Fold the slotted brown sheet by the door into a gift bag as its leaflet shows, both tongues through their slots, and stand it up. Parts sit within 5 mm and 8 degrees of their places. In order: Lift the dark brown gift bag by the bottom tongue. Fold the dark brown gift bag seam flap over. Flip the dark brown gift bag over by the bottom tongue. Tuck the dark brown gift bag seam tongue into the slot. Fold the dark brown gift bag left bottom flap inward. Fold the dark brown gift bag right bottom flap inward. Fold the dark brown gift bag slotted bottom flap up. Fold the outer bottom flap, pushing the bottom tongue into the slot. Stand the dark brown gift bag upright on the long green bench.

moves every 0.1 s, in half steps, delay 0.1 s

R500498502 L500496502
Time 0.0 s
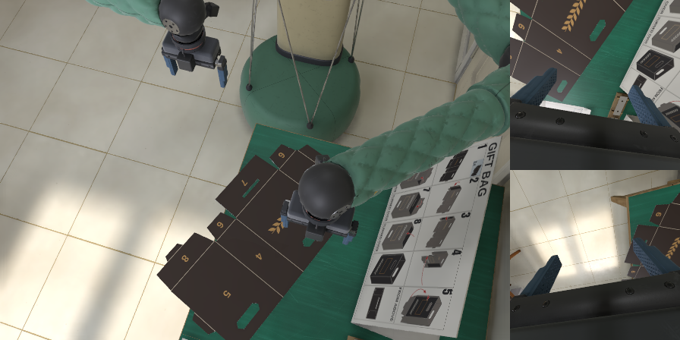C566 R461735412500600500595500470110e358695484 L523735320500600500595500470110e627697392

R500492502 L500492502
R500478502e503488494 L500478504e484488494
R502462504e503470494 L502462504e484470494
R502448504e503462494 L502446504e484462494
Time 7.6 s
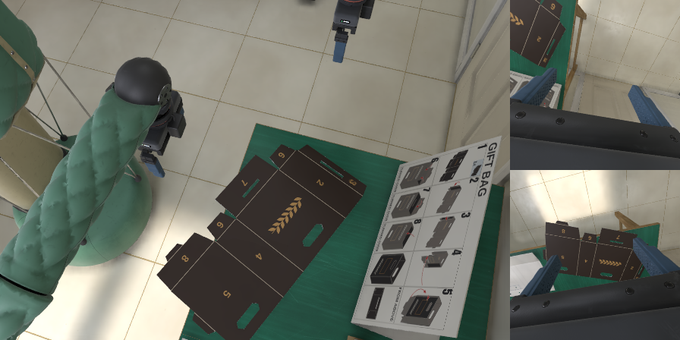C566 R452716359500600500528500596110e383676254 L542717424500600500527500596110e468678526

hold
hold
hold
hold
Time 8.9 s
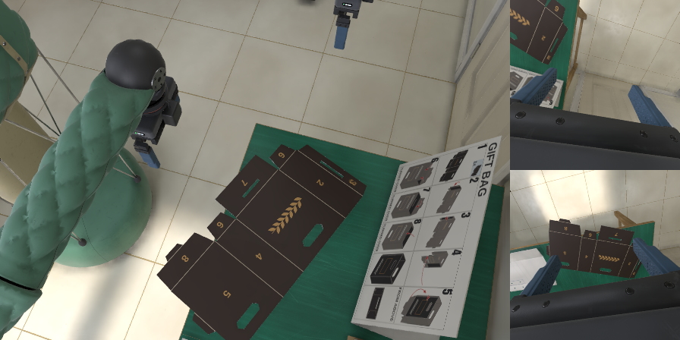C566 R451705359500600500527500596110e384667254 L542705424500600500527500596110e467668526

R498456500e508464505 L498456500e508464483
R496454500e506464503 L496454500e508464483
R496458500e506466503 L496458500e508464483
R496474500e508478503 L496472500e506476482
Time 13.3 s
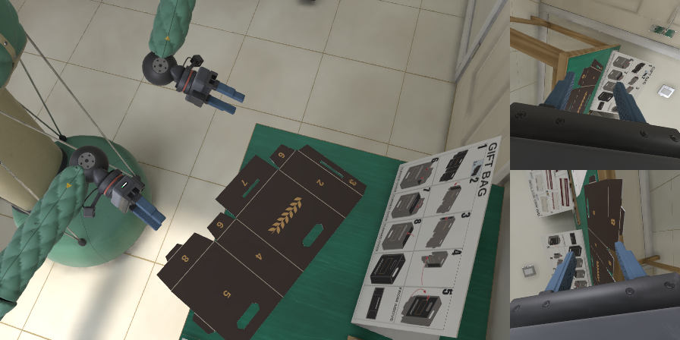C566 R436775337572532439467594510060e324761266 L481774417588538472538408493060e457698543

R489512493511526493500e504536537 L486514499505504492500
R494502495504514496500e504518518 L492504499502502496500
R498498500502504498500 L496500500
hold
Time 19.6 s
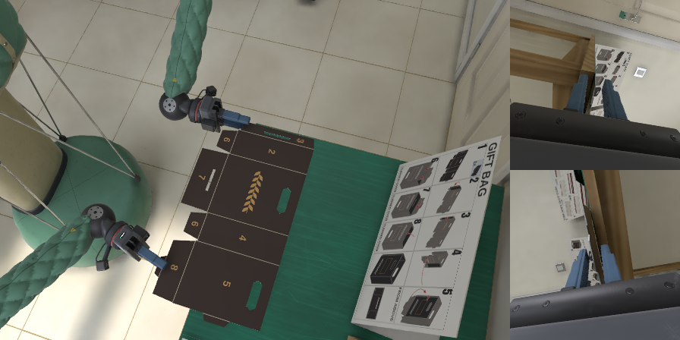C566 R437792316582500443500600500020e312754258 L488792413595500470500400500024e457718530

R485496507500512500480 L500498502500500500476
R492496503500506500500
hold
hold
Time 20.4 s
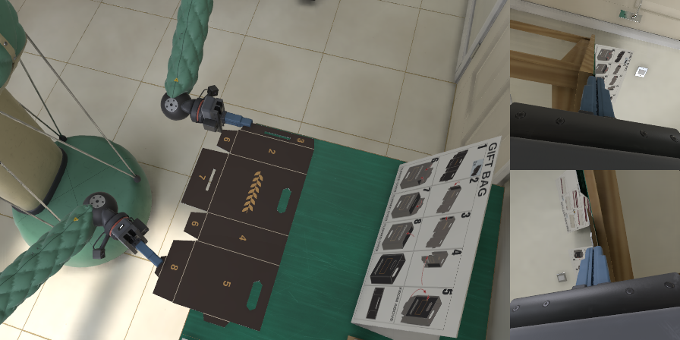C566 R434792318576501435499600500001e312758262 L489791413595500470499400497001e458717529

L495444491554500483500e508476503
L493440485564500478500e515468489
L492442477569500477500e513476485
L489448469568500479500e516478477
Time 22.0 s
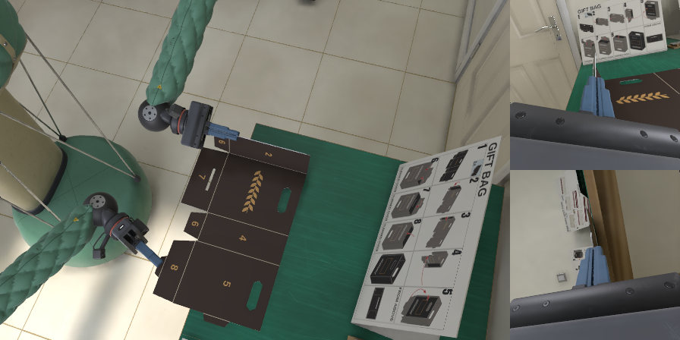C566 R434792318576501435499600500001e312758262 L482766390595500470473548417001e467706510

L497512494568500479500e497518494
L496514500570500479500e499510492
L498516502571500477500e501506490
L501520508571500477500e503500490
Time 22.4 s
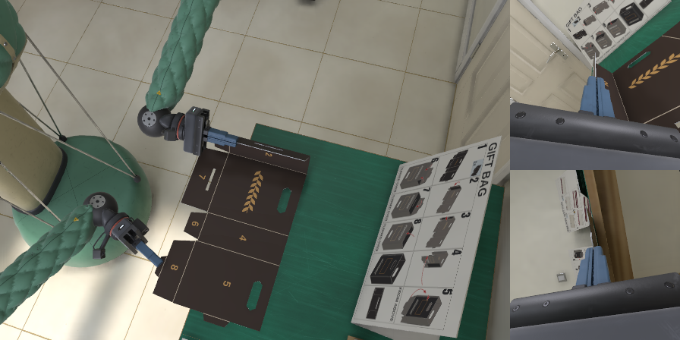C566 R434792318576501435499600500001e313758262 L481769388595500470485587453001e467709508

L503522512568500479500e508486481
L504522517568500479500e515468471
L504522518562500480500e515466467
L502518516548500487500
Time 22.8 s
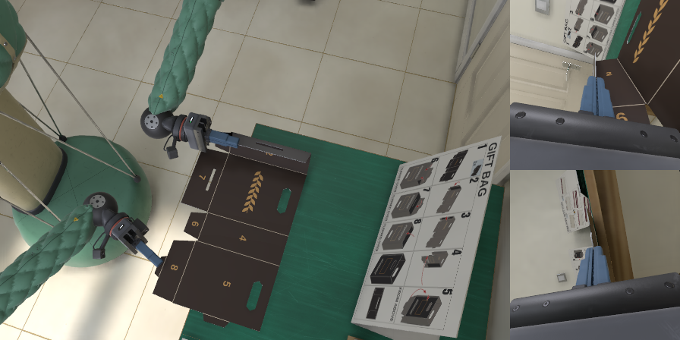C566 R434792318576501435499600500001e312758262 L482774390595500470501600503001e469706504

L501512512531500491500
L499504506515500495500
hold
hold
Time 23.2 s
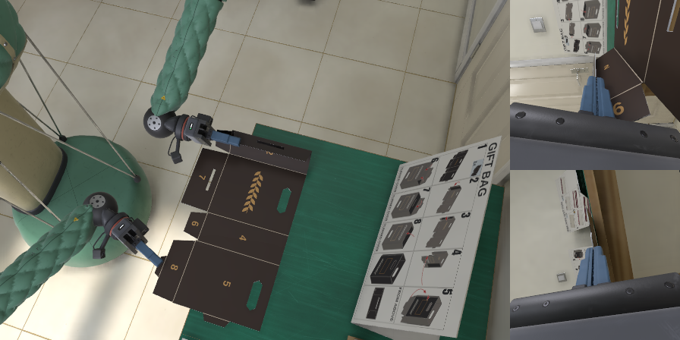C566 R434792318576501435499600500001e313758262 L482777392595500470509596528001e470702500

R500482502490500501500e513494495 L500496504490500503500
R500466502480500504500e517488492 L499494506477500508500
R501442506465500511500e521484488 L501492508461500512500
R503428514452500515500e525482486 L501490508448500517500
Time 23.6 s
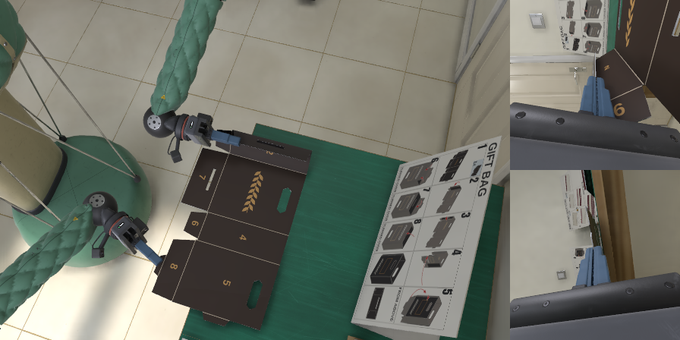C566 R434789318576497435498600493001e314757261 L482777392595500470506598520001e470703503

R506418523442500518500e533480487 L501488510438500520500
R507418531438500518500e535480489 L501486512434500520500
R510422539436500518500e539484492 L503488514432500521500
R513426548436500520500e541484494 L502490516432500521500
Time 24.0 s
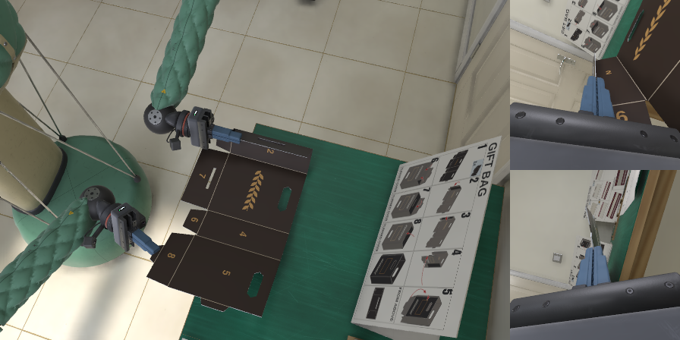C566 R435773322577482439485588455001e319752258 L483775394595500470492597477001e465710513

R517436554436500520500e543486496 L502492516434500522500
R518440560434500520500e544486498 L502492518432500521500
R518452562436500520500e542490500 L504496518436500520500
R518460564436500520500e540490500 L504496518440500518500
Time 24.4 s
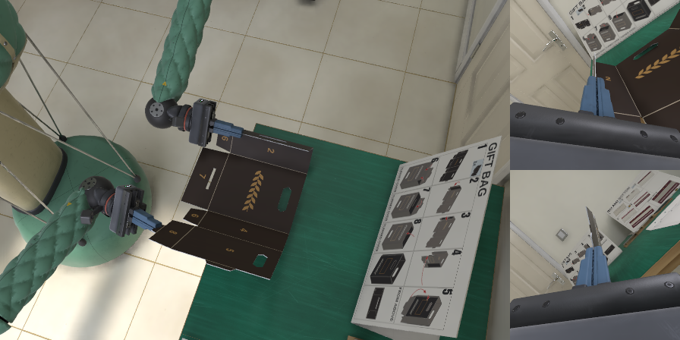C566 R439759333581468451474554420001e327749257 L484774397595500469478571433001e459718524

R520470566436498520500e540488500 L503496514454500514500
R519476568434498520500e540486500 L501496510469500509500
R519486568434500520500e542488502 L499498506485500505500
R519492568434500520500e542488504
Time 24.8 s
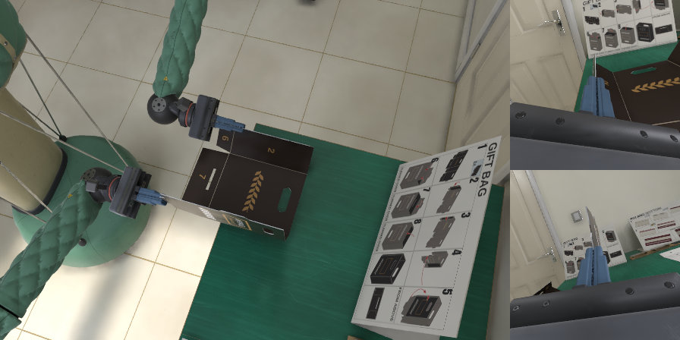C566 R443753346587461469469507405001e335747257 L485773400595500470472541413001e455723530

R520500566436498520500e540488504
R518508566434498522500e538488504
R516518558434500522500e536486502
R513524548438500520500e532482499 L498496502
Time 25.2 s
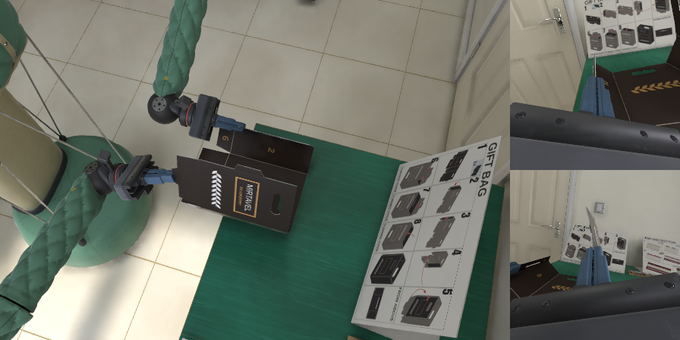C566 R448754362593466489473452417001e345744258 L485774400595500470472539412001e454723530

R510532537438498520500e526480497
R507534529442498518500e521480494 L498496502500500500515
R502528516456500514500e517484496 L498496500
R501518512471500509500 L496496500
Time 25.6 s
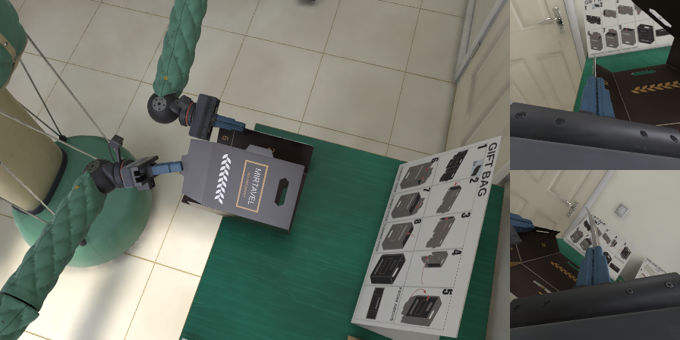C566 R450760369597475501481421442001e348741257 L485773401595500470472539412001e454723530

R499508506485498505500 L490498503
L483498506
R498498500500500500500 L473496509498502502500
L465490511495502506500
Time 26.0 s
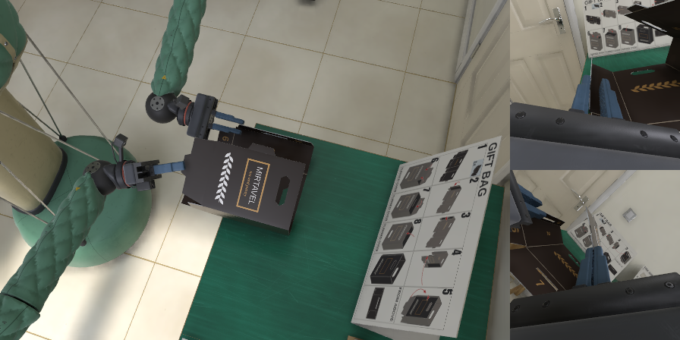C566 R451763370598480505485413453001e350739256 L483773401595500470472539412015e454724531

L469476511488504517500e496488522
L481460506479506530500e497472534
L496442502468510543500e495454552
L507428495459514554500
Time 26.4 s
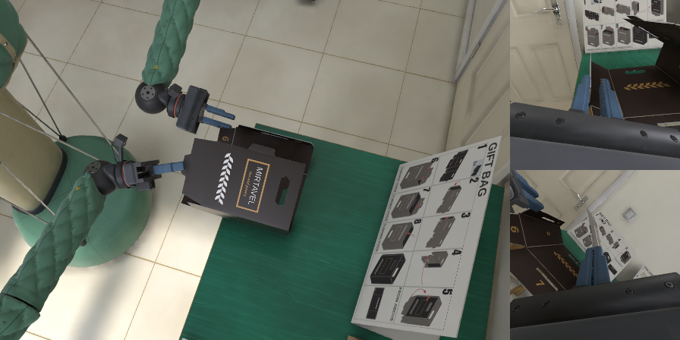C566 R451763370598480504484413453001e350740256 L478769403594509466465528410015e453721536

L513424489456516560500
L516428479456516562496
L526442462456516562500
L535456445456516562500
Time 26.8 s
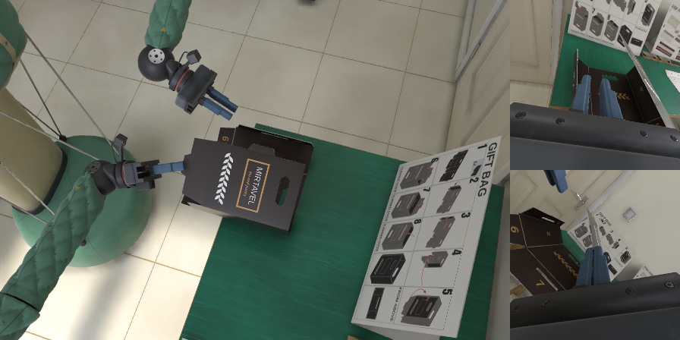C566 R451763370598480504484413453001e350740256 L480754400580534450454482413015e450709549

L542468436456516560500e515464493
L549470428456516562500e520472482
L547474426458516560500e523482472
L543476434461514554500e525480466
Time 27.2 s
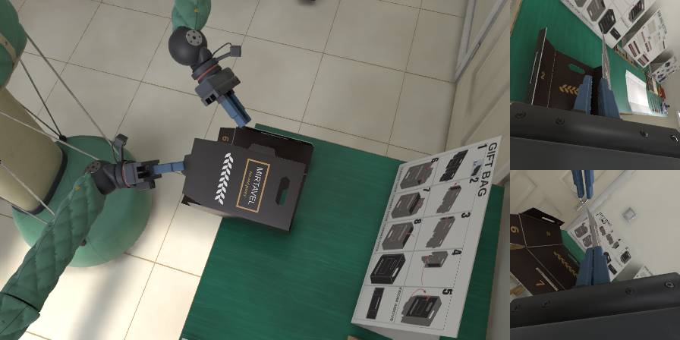C566 R451763370598480504484413453001e350740256 L489747387554545429464436432011e452702550

L533478451470510541500
L521484468479508526500
L510492485489504513500
R498496502
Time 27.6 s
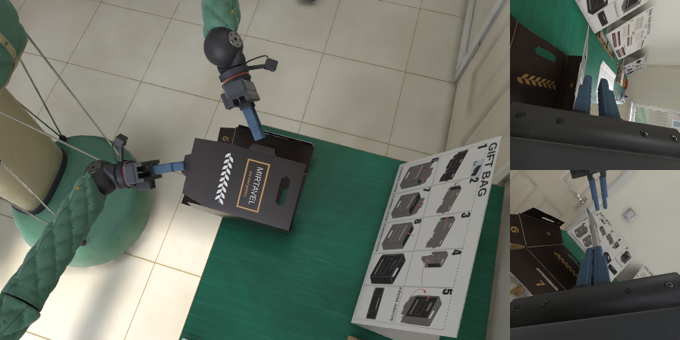C566 R451763370598480504484413453001e350740257 L497743376534541415484414452011e456698545

hold
hold
hold
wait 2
L496500498
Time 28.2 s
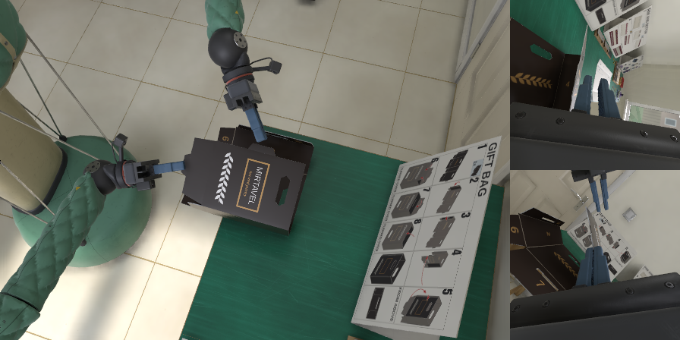C566 R451763370598480504484413453001e350740257 L497743375533540415485413453011e456698544

hold
L498498500
hold
hold
L496506498
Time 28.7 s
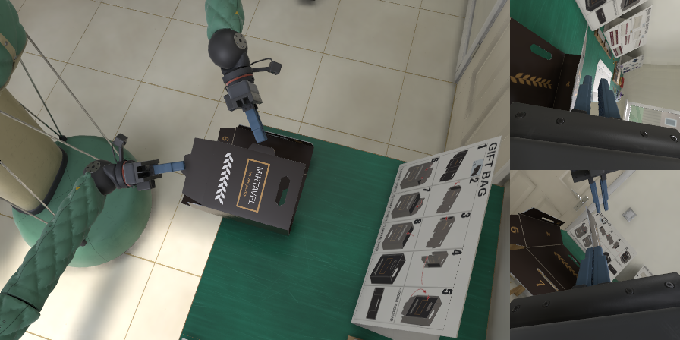C566 R451763370598480504484413453001e350740257 L497743375533540415485413453011e457698544

L494514495
L496520498500500502500
L498524502
L499522508
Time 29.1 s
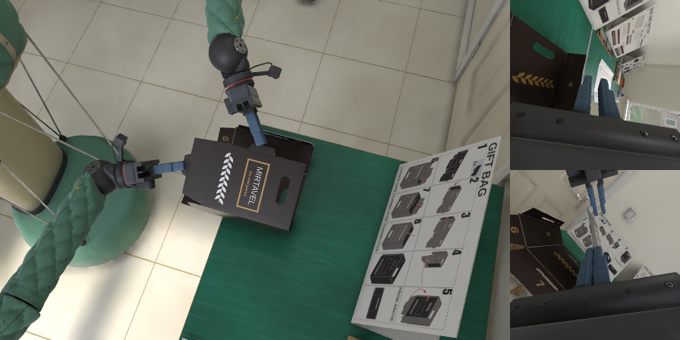C566 R451763370598480504484413453001e350740257 L497747375533541415486413453011e456701543

L499518510
L501516510
L499512508
L498508500
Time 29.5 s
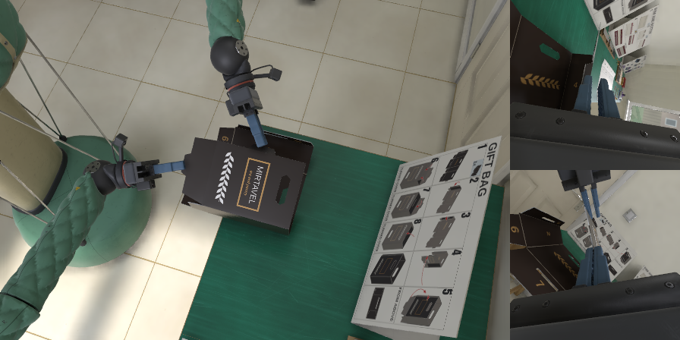C566 R451763370598480505485413454001e350739256 L497751376533540415486413453011e455703544

L495504491
L493504485
L492506481
L490508479
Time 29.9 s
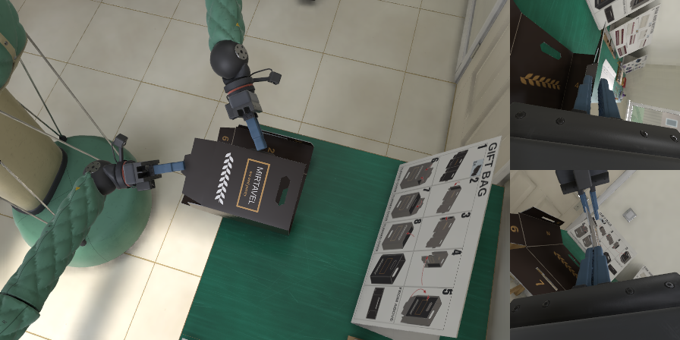C566 R451763370598480504484413453001e350739256 L497753374533541415485413453011e455705543

L490508481
L492506483
L493502487500500500488
L495500491
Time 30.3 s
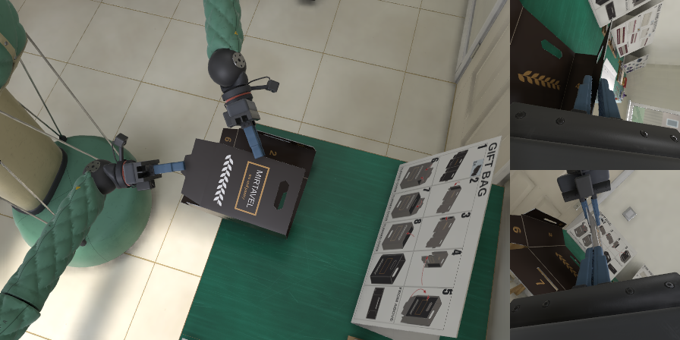C566 R451763370598480504484413453001e350740257 L495755371533541415486413453011e456708540

L496500498
L498500500500500500500
L498500500
hold
hold
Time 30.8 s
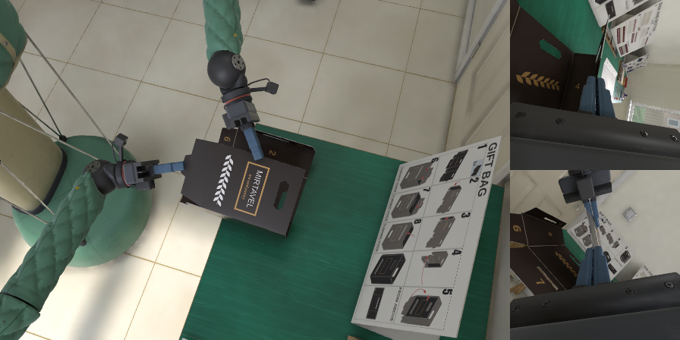C566 R451763370598481504485413454001e350740257 L495755370533541415485413453002e456709539

hold
hold
L498498500500500502540
hold
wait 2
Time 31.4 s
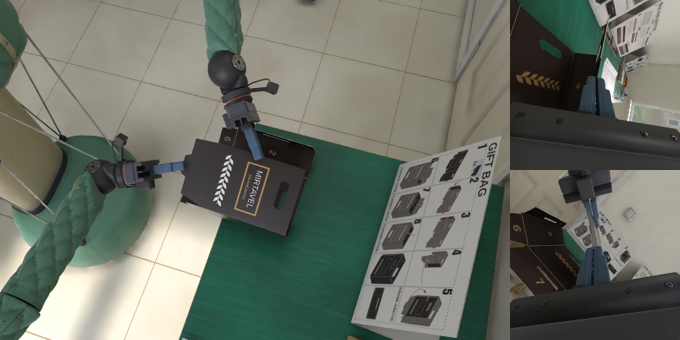C566 R451763370598481504485413454001e350740257 L495755370533541415485413453002e456708539

hold
hold
hold
hold
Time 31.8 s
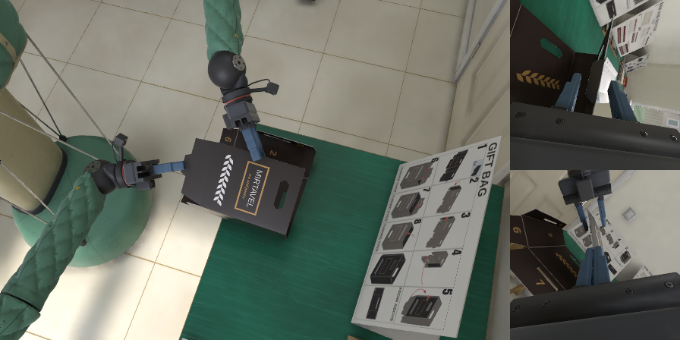C566 R451763370598480504484413453001e350740257 L495755370533541415486413453042e456709539

L500494504
L501490512
L503482526
L506476543500498498500
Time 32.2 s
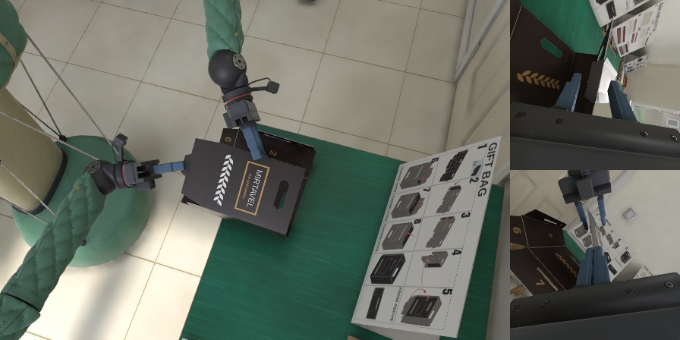C566 R451763370598480504484413453001e350740257 L496755371533541415486413453042e456708540

L495476552502494496500
L474484556507486495500
L450496555509480493500
L432506558511472489500
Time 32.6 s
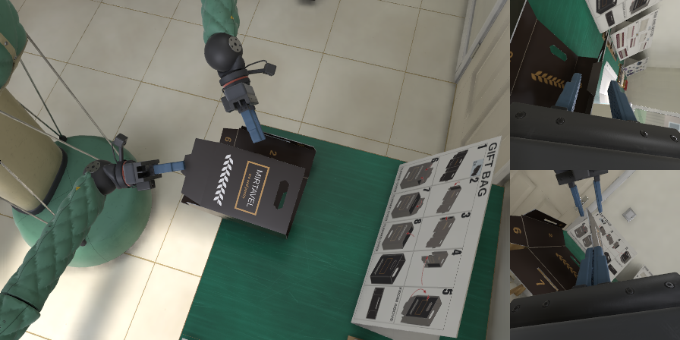C566 R451763370598480504484413453001e350740256 L494751381538542418486415450042e452706548

L422510557513468487500
L416510556515468487500
L423512553513468485482
L429518549510468483500
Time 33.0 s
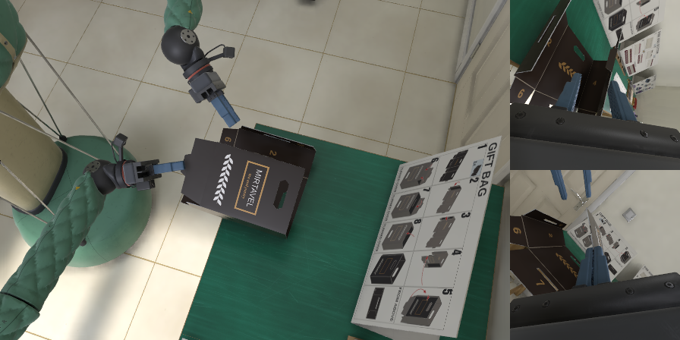C566 R451762370598480504484413453001e350739256 L479753393558545432491421439042e443717556

L444534539506468480500e473570487
L461554526501470474500e470580477
L479568514495472467500e463592468
L489580509492474463500e457598464
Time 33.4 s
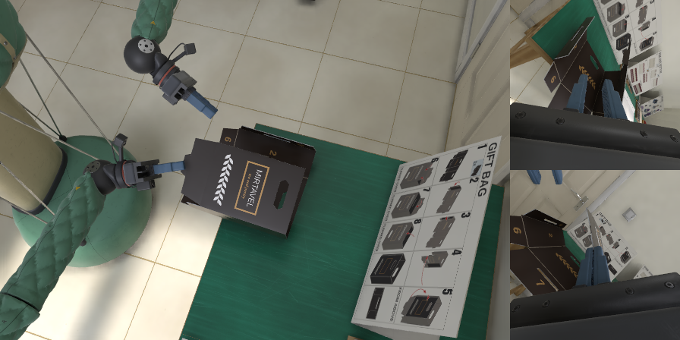C566 R451763370598480504484413453001e350740257 L467760402577538449494425435024e436731555

L493582505490476461500e458594458
L494578503492476463500e460586454
L492564503493480469500e468568457
L492546501494486477500
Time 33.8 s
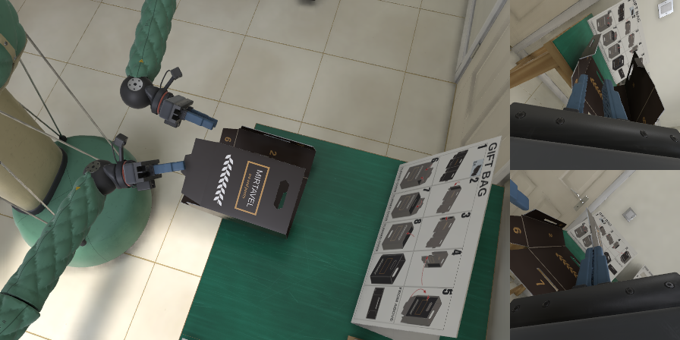C566 R451763370598480504484413453001e350740256 L466777404592512464485423437024e426750547

L496528502497492486500
L498510502499496494500
hold
hold
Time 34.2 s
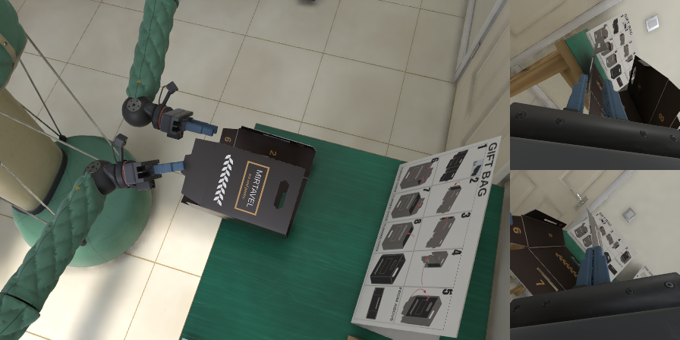C566 R451763370598480504484413453001e350740257 L465784404595500470481423439024e423757543

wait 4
L500496502
hold
hold
hold
L510500497496502502500
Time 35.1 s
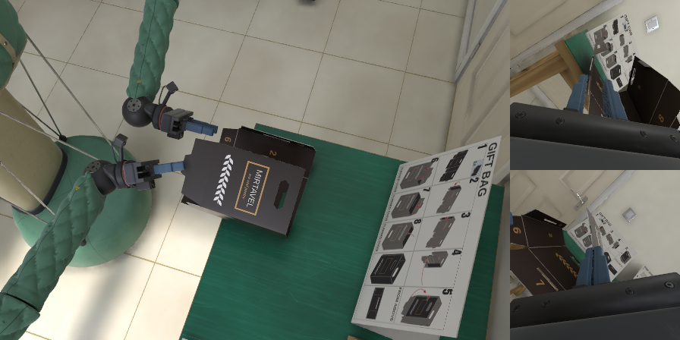C566 R451763370598480504484413453001e350740256 L465784404595500470481423439024e423757543

L525502492494502503500
L541502490490504503500
L550502487485506505500e517488490
L554502487487504505500e519488488
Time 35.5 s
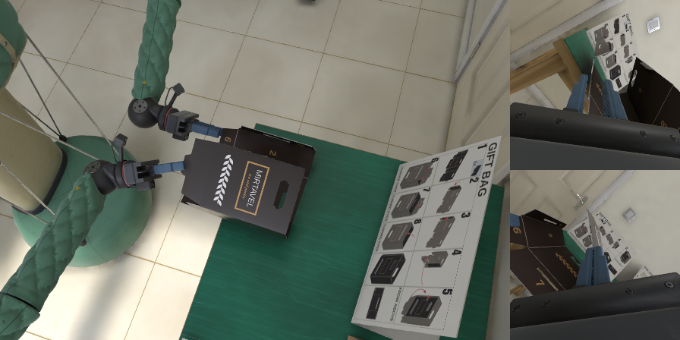C566 R451763370598480504484413453001e350740256 L470784402595500468481420443024e424757542

L546502486492504503500e517494486
L533500489e513496485
L523496492498500500476e511498487
L510496497
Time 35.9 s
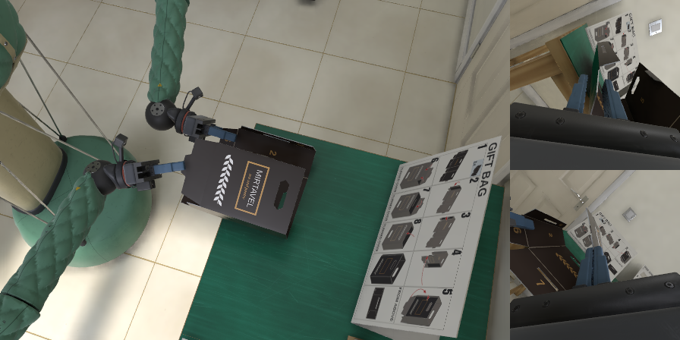C566 R451763370598480504484413453001e350740256 L481785399594500466482416449024e427755540

L500498500500500500500
hold
L498498502
hold
